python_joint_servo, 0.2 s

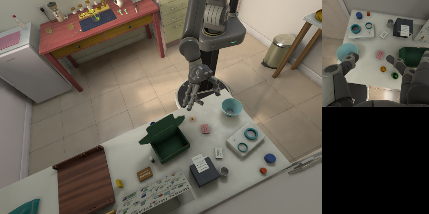R joints 44 14 6 133 62 37 -40, 517 -177 242, 58 21 -79, 34 -94 0, 77, tips 0 -59 176, 30 125 157, 0 41 178, -30 125 157. Torso joints 773. Base. Camera 974 -385 951, -54 -4 -84, 15 98 -15
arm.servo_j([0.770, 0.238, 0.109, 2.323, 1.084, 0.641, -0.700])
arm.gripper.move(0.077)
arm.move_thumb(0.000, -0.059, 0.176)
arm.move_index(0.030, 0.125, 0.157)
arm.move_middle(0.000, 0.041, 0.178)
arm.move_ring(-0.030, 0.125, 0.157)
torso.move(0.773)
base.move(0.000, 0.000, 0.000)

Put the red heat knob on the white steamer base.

arm.servo_j([0.621, 0.281, 0.128, 2.263, 1.072, 0.479, -0.424])
arm.gripper.move(0.059)
arm.move_thumb(0.000, -0.049, 0.176)
arm.move_middle(0.000, 0.031, 0.178)
